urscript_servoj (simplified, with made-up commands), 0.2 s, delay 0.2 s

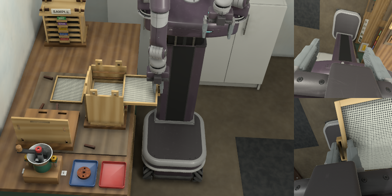R joints -6 35 24 113 24 8 -17, 375 -144 172, 0 6 -100, 0 -100 -6, 19. L joints -26 -17 24 123 0 50 26, 274 87 413, 0 0 -100, 0 -100 0, 94. Torso joints 905. Base. Camera 1657 -195 1457, -69 0 -72, -3 100 3
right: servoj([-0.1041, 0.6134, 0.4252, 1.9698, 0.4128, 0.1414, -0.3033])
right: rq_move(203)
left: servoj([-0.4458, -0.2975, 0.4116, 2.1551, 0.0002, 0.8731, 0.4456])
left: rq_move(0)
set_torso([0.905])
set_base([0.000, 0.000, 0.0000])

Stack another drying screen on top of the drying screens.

right: servoj([0.0137, 0.5976, 0.4585, 1.9545, 0.3914, 0.1451, -0.3997])
right: rq_move(255)
left: servoj([-0.4467, -0.2973, 0.4116, 2.1549, -0.0001, 0.8732, 0.4466])
set_base([0.000, 0.000, -0.0001])
